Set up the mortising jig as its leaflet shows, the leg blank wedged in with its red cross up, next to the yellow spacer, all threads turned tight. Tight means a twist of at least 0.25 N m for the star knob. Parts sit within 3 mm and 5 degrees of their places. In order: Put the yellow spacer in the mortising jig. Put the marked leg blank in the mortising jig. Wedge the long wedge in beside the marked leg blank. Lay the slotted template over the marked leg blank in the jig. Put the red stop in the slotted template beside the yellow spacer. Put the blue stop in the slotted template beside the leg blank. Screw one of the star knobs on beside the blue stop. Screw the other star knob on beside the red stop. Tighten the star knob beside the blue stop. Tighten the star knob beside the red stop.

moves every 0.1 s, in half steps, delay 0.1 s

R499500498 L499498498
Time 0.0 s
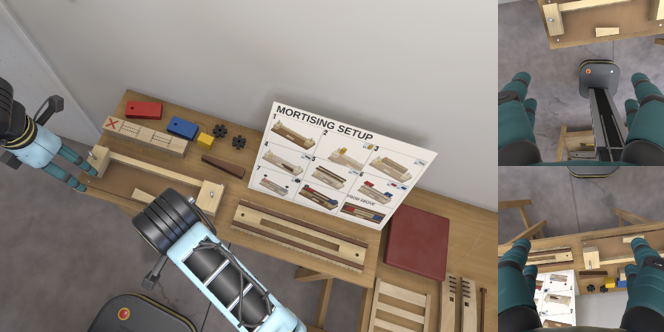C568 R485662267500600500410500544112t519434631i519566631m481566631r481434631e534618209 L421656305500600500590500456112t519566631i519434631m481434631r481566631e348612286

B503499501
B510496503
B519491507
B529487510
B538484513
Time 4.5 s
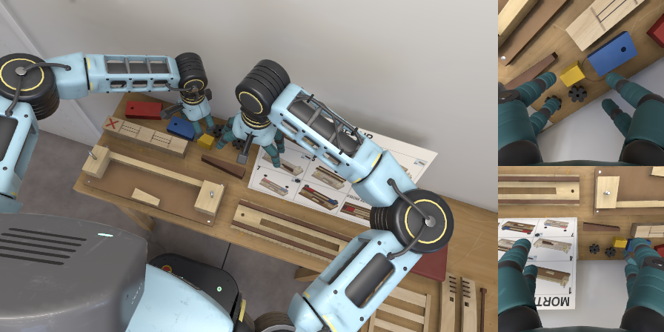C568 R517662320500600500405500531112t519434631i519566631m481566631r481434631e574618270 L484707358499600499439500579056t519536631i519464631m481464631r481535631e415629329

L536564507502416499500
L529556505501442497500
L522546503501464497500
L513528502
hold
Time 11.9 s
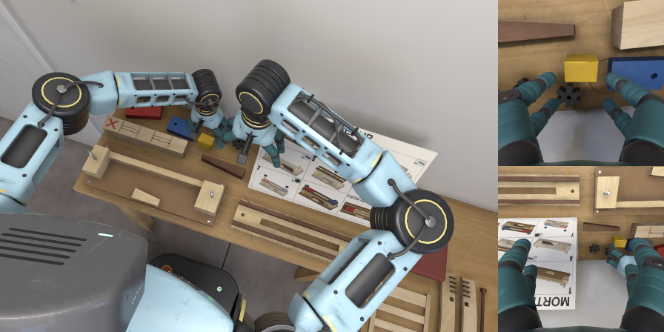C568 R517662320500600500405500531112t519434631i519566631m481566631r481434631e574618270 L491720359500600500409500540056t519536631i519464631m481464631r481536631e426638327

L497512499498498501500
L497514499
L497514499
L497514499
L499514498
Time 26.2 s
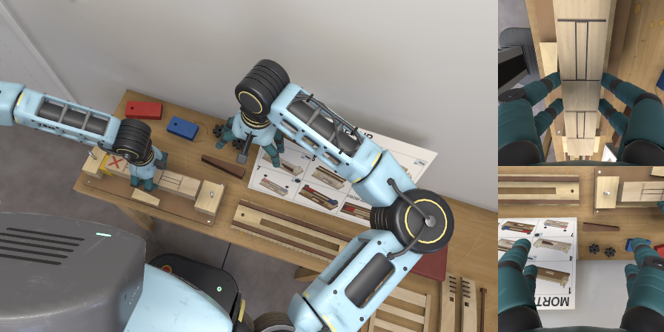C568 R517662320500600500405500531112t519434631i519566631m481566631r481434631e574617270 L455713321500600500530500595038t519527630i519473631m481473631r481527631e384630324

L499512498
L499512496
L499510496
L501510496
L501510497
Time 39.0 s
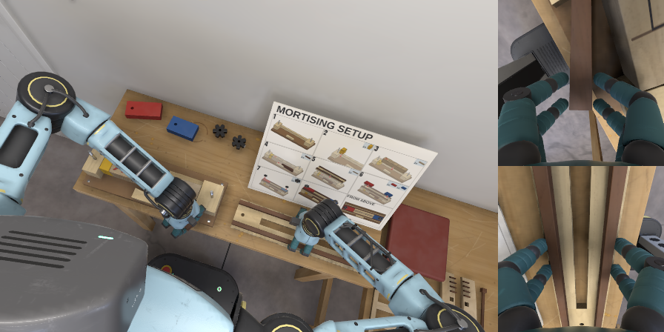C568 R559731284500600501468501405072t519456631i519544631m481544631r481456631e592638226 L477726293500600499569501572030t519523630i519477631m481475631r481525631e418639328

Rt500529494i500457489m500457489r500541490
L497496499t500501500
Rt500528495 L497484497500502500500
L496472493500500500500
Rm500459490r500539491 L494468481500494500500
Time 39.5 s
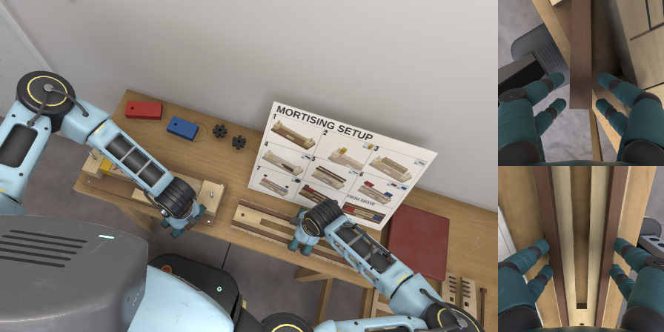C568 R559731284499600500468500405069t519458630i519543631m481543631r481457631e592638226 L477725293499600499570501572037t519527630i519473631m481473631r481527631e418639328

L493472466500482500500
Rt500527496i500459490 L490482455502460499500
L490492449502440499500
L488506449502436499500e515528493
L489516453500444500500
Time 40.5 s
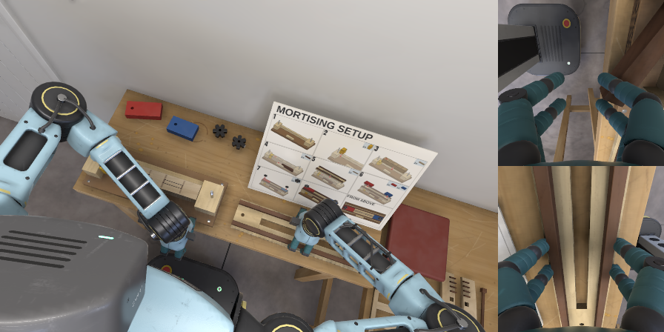C568 R559731284499600501468500405069t519458631i519543631m481543631r481457631e592638226 L475726280500600500531500595038t519527630i519473631m481473631r481527631e421645327

L505502541510468497500
L500504544518464496500
L493506544526462496500i500502500m500502500r500499500
L481506540527468498500t500495499i500509498m500509498r500492498
L470504537520472498500t500500501i500501500m500501500r500499500e484494503
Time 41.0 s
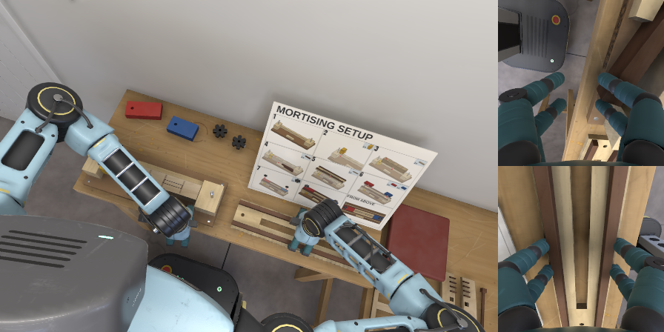C568 R559731284499600501468500405069t519458631i519543631m481543631r481457631e592638226 L475727289500599511508489599037t519527630i519474631m481474631r481526631e419646327

L461500534510480499500t500496500i500506499m500506499r500494499
L457500531504484501500t500502501i500495501m500496501r500505502
L463498522i500496501m500496501
L471500514500494500500r500504501
L480500509
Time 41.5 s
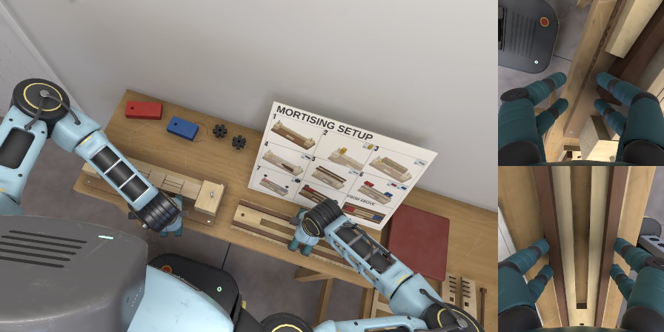C568 R559731284499600501468500405069t519458631i519543631m481543631r481457631e592638226 L468727296499598517495483598035t519526631i519475631m481475631r481526631e413644328

L487500504500498500500t500501500
L493498498
L498498492
L499498492
hold
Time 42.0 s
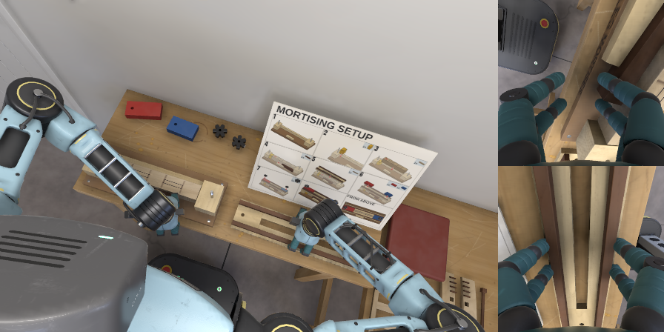C568 R559731284499600501468500405069t519458631i519543631m481543631r481457631e592638226 L466727296499599517494483598037t519527631i519474631m481474631r481526631e410644328

hold
hold
R499480498 L497482499
R499456498 L497462503t500506500i500494500m500494500r500506500
R497420499 L492442520499494498500t500518500i500482500m500482500r500518500
R494388500 L484432543499486498500t500528500i500471500m500471500r500529500
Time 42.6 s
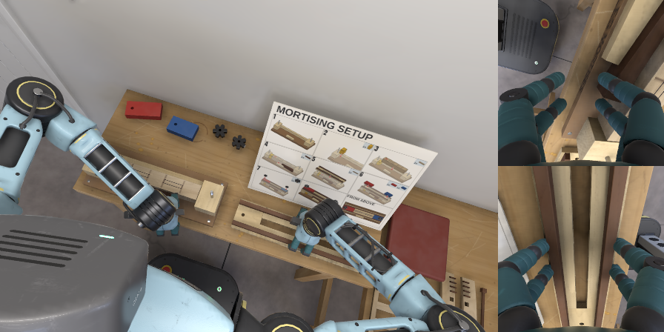C568 R559729284499600501468500405069t519458631i519543631m481543631r481457631e592637225 L466725296499599517494483598039t519528631i519473631m481473631r481527631e410643328

R477372505 L473436574498470494500t500531500i500467500m500467500r500533500e423450497
R454372515 L465446600496456493500i500475499m500475499r500525499e408450490
R419386528 L458462617495444491500t500512499
R388404538 L455474626493438492500
R364426546 L455486628495434491500
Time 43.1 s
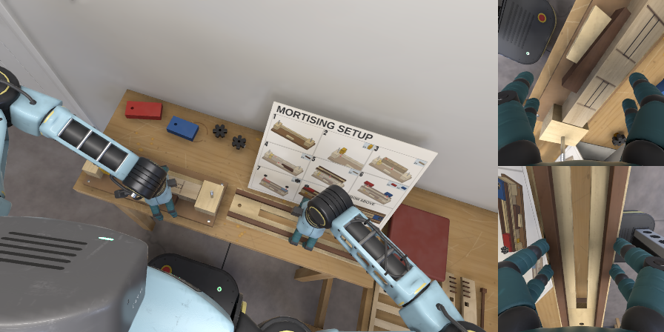C568 R553705286500600501468501405069t519458631i519543631m481543631r481458631e592632222 L462713311499599515472486595112t519565631i519436631m481436631r481564631e394633327

R350444551 L455492628495432491500
R345460552e454494668 L455498626495432491500
R340470552501498502500 L455502626493432492500
R338480552 L455508626494432494500e487502494
R338486552 L457512625494432494500
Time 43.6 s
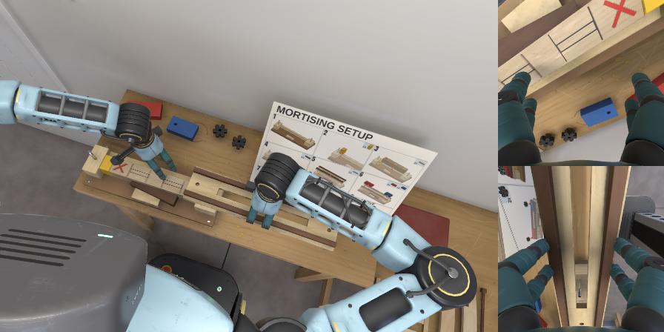C568 R525694297500600500468501405069t519458631i519543631m481543631r481457631e586631252 L453711337499600509431493572112t519567631i519434631m481434631r481566631e381632322

R338492552 L456516624494432496500
R338498552 L458520623495432497500
R338502552 L458526623495434497500
R338508552501498504500 L459532620497438497500
R340512550e353514571 L464536608497446499500
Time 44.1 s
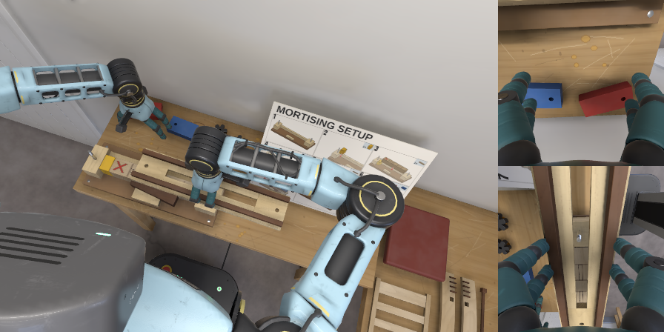C568 R492693308501600500468500405069t519458631i519543631m481543631r481457631e563633281 L444715363500600502405499531112t519567631i519434631m481434631r481566631e383634323

R343514549503498503500e350512555 L471540591498458501500
R359516544e359508539 L479540564500472500500
R380520537 L488536540
R410520527 L495524518
R439516518
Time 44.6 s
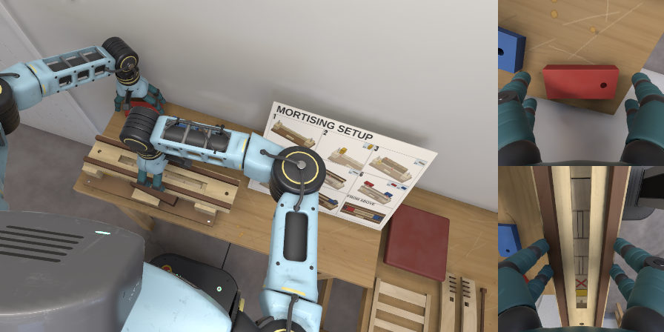C568 R461697319500600500469500405069t519458631i519543631m481543631r481457631e533635292 L437724382501600499400501502112t519567631i519434631m481434631r481566631e392641326

R467512509
R484504503
hold
hold
hold
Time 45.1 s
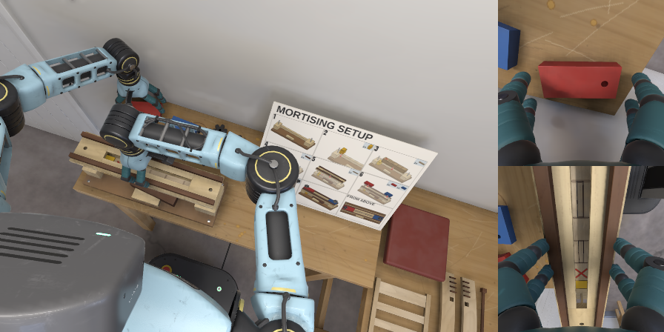C568 R453700321499600501469501405069t519458631i519543631m481543631r481457631e524637293 L438725383500600500400500502112t519567631i519434631m481434631r481566631e394642326

R501498497
hold
hold
R505498496 L503498497
R507498496 L505498496
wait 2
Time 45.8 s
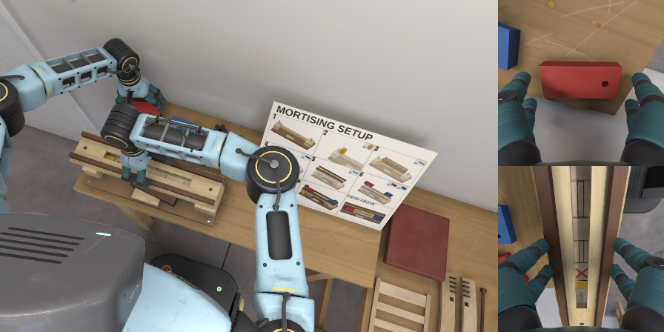C568 R453700321499600501469501405069t519458631i519543631m481543631r481457631e525637293 L438725383500600500400500502112t519567631i519434631m481434631r481566631e394642326

L501496496
hold
hold
R501498497
R501502497498498501500
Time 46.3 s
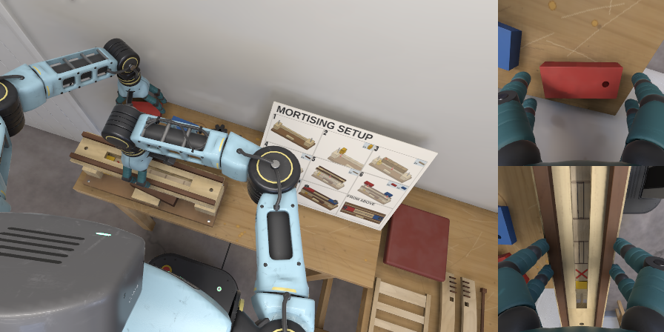C568 R454700321499600501469501405069t519458631i519543631m481543631r481457631e525637293 L438725383500600500400500502112t519567631i519434631m481434631r481566631e394642326

R501508497
R501510497
R501510497
R501508497
R501508497
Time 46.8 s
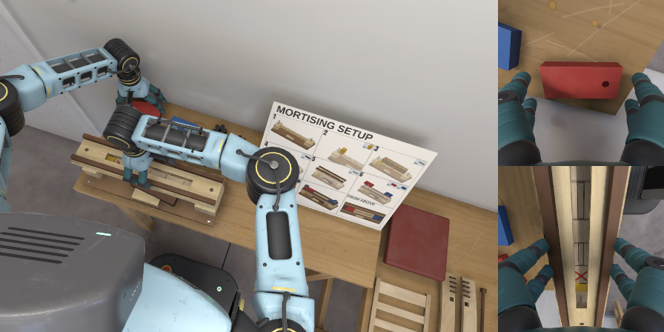C568 R454702321499600500470500405069t519458631i519543631m481543631r481457631e525638292 L438725383500600500400500502112t519567631i519434631m481434631r481566631e394642326

R501508497
R501508497
hold
hold
hold
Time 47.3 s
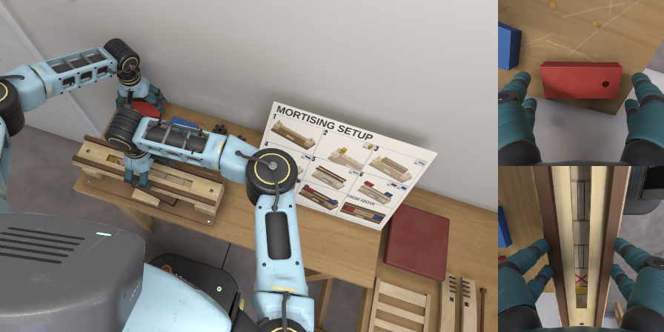C568 R454704322499600500470500405069t519458631i519543631m481543631r481457631e525639292 L438725383500600500400500502112t519567631i519434631m481434631r481566631e394642326

R501498497
hold
R501500497
R501504496
R501508496
R501510496
R501510497
R501510497
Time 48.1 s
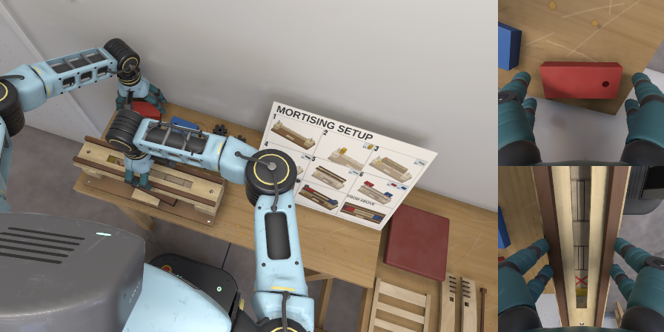C568 R453706321499600500470500405069t519458631i519543631m481543631r481457631e524640292 L438725383500600500400500502112t519567631i519434631m481434631r481566631e394642326

R503512497
R503512497
R503514497 L501500497
R503518497 L501506497
R501512497 L501508497e511500503
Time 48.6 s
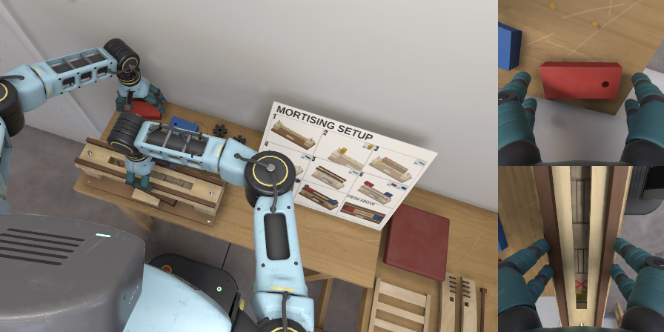C568 R454709321499600500470500405069t519458631i519543631m481543631r481457631e524642292 L438725383500600500400500502112t519567631i519434631m481434631r481566631e394642326

R501510497 L501510496
R501510497 L501508497501500502500
R501510497 L501510496
R501510497 L501510497
R501512497 L501510497
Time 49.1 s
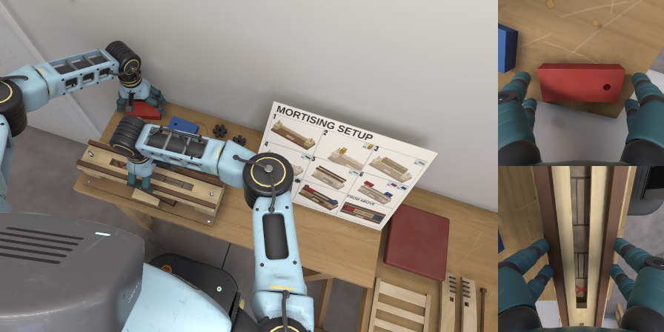C568 R453712321499600500470500405069t519458631i519543631m481543631r481457631e524643292 L438727383500600500400500502112t519567631i519434631m481434631r481566631e395642326

R501512497 L501510497
R501512497 L501510496
R501508497 L501512496
R501506496 L501512496
L501510497
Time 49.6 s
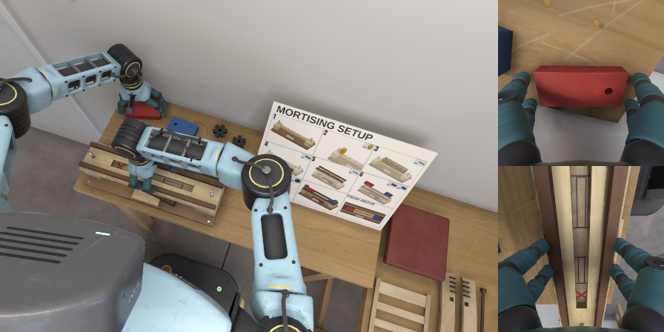C568 R454715322499600500470500405069t519458631i519543631m481543631r481457631e523644291 L438730383499600500400499502112t519567631i519434631m481434631r481566631e396643326

L501504497
hold
hold
R501500497t500515499i500476497m500476497r500522498 Lt500495500i500506500m500505500r500494500
Rt500501500i500498500m500498500r500502500
Rt500498500i500502500m500502500r500498500 L501500497t500495500i500505500m500505500r500495500
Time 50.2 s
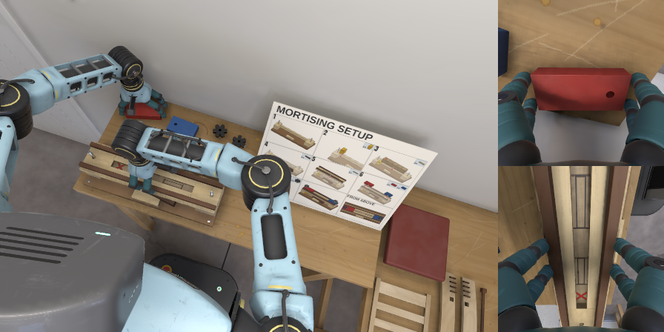C568 R453715321499600500470500405070t519457631i519543631m481543631r481457631e523645291 L438732383500600500400500502111t519564631i519437631m481436631r481563631e397644326

Rt500496500i500504500m500504500r500496500 Lt500497501i500506502m500506502r500494502
Rt500491500i500508500m500508500r500491500 Lt500485504i500523505m500523505r500477505
Rt500491500i500508500m500509500r500491500 Lt500474504i500540503m500540503r500460503
Rt500495500i500505500m500505500r500495500 Lt500469504i500547501m500546501r500452501
Ri500501500m500501500 Lt500470503
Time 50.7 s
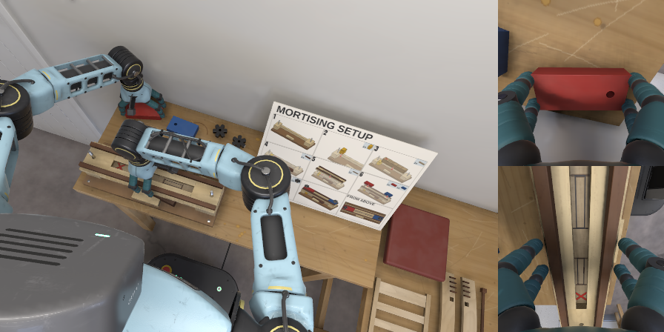C568 R453715321499600500470500405088t519447631i519552631m481552631r481448631e523645291 L438731383500600500400500502105t519561632i519440632m481440632r481561632e397644326

Lm500546500
hold
Rt500501501 Li500547500r500454500
hold
Rt500501500
hold
R503496497 L501498497t500471503i500545501m500545501
R503482497 L501484496t500472503i500544501m500544501r500456501
R508466498t500505500i500496500m500496500r500504500 L500462494
R534452493t500513500i500488500m500489500r500511500 L495430478500502500500t500473503i500542501m500542501r500458501
R565446487500498500500t500513500m500489500r500511500e571470500 L488404458500504500500
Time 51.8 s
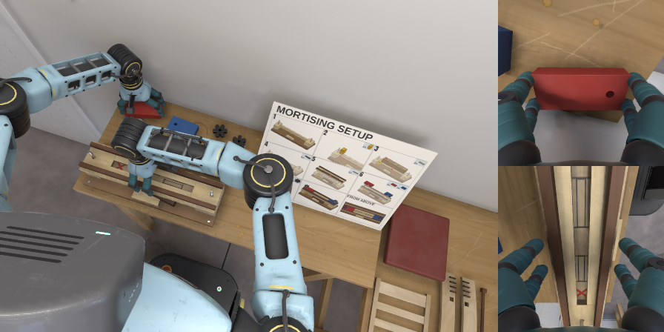C568 R454712322499600500470500405083t519451631i519550631m481550631r481449631e524644291 L438728383500600500400500502104t519560632i519440632m481440632r481560632e396643326

R607450480500496500500t500512500i500489500m500489500r500511500e607466493 L476392426500508500500t500474503m500541502r500459501
R637458476500492500500i500489500m500489500r500511500e632470478 L467392397500514500500i500541502
R660470474499490498500t500505500i500490500m500490500r500511500e647474461 L459406374498522501500
R670478472499488498500t500504500i500495500m500495500r500505500e645474447 L456420363498526501500
R673486469497488497500i500496500m500496500r500504500 L453438355496528501500
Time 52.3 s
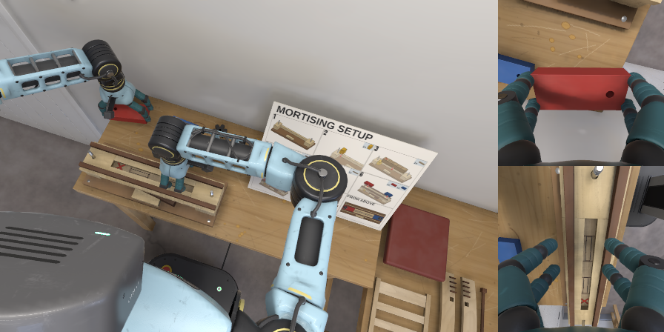C568 R478703318498600501474501403052t519466631i519534631m481534631r481466632e546638289 L432708366500600502401500511105t519560632i519440632m481439632r481560632e377632320

R674490471497486497500t500506499i500492498m500491498r500508498 L453450353496528501500
R672496472497486497500t500501500i500498500m500498500r500502500 L456464363496524501500
R670500472499488498500 L461476378496520501500
R657506472499490498500 L469490405496514501500
R639512476499492498500m500501500r500499500 L478502432
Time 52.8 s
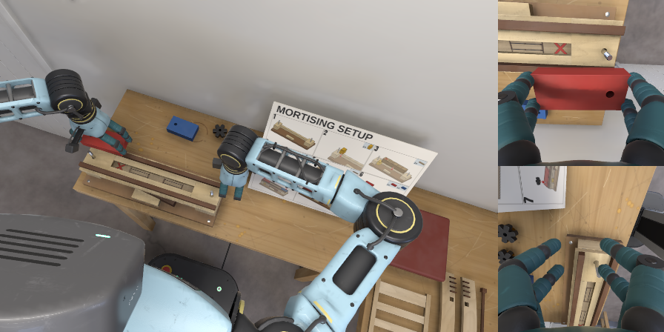C568 R513702313499600501483501401045t519469631i519530631m481530631r481469631e573634271 L423700338500600502404499528105t519560632i519440632m481439632r481560632e358630304

R607516480 L487506460
R577518485e527498453 L494506481498502501500
R544514492e515496474 L498502492
R522508495
hold
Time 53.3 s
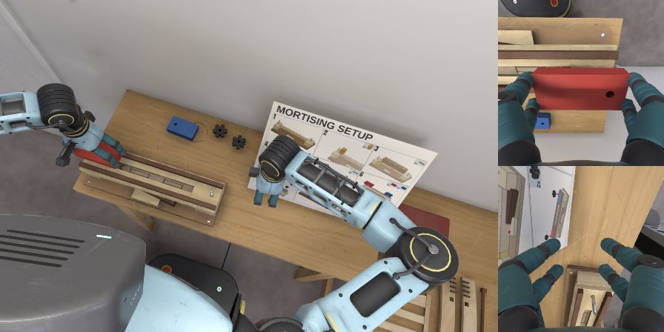C568 R531705310499600501486500401046t519469631i519531631m481531631r481469631e584634256 L421700332500600501405499531105t519560632i519440632m481439632r481560632e354630298

hold
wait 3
R497498499
L499500498
hold
hold
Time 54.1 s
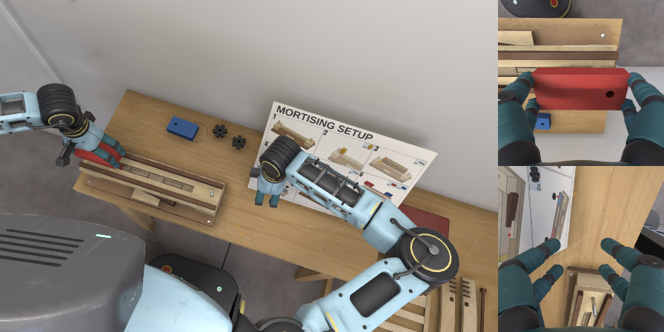C568 R531705310500600500486500401046t519469631i519531631m481531631r481469631e584633256 L421701332499600500405499531105t519560632i519440632m481439632r481560632e354630298

L499498498
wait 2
L500500500
L500504500501498502500
L500510500
L500512500
L499514498
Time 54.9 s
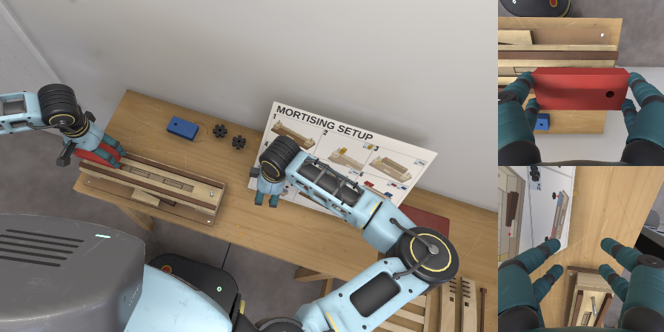C568 R531705310500600500486500401046t519469631i519531631m481531631r481469631e584633256 L420701332499600501405499530105t519560632i519440632m481439632r481560632e354630299

L499514498
L501514496
L501512497
L501512497
L501512497
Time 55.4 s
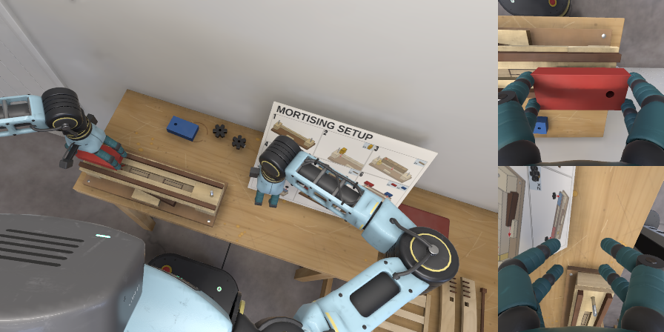C568 R531705310500600500486500401046t519469631i519531631m481531631r481469631e584633256 L420705332499600500405499530105t519560632i519440632m481439632r481560632e354631299

L501514496501500502500
L501514497501500504500
L501512497502500506500
L501510497
L501508496
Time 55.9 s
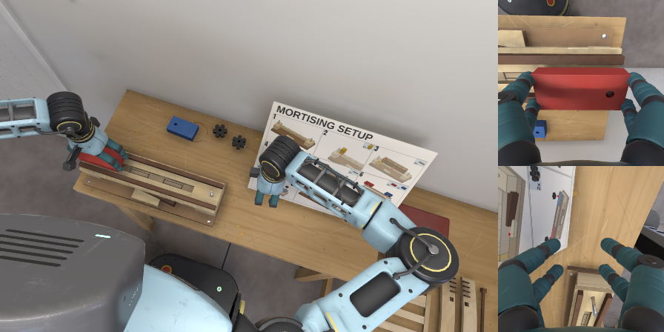C568 R531705310500600500486500401046t519469631i519531631m481531631r481469631e584633256 L420708332497600501405497530105t519560632i519440632m481439632r481560632e355632301

L499506496500502500500
hold
L500500500500498500500
L502500499500494500500
L502502499500498500500
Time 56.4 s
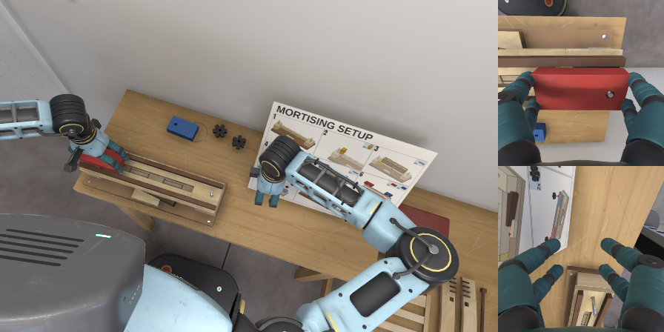C568 R531705310500600500486500401046t519469631i519531631m481531631r481469631e584633256 L420709332496600501405496530105t519560632i519440632m481439632r481560632e356632301

L501504497m500540502r500460502
L499504498
L499506498
L499508498501500497500
L499510496
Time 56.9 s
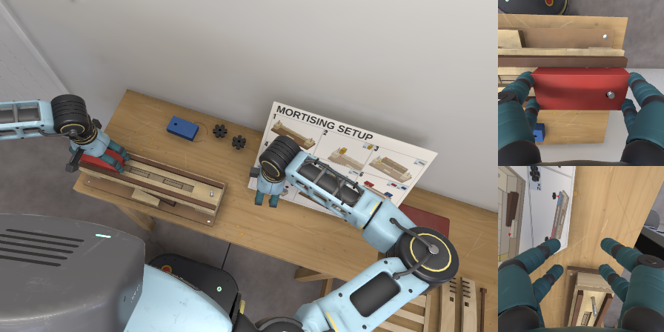C568 R531705310500600500486500401046t519469631i519531631m481531631r481469631e584633256 L420710332496600501404496529105t519560632i519440632m481439632r481560632e356632301

L499510496499500496500
L499508498
L499506498
L499502498499500498500t500486503i500523504m500522504r500478504
Lt500499501i500502501m500502501r500498501
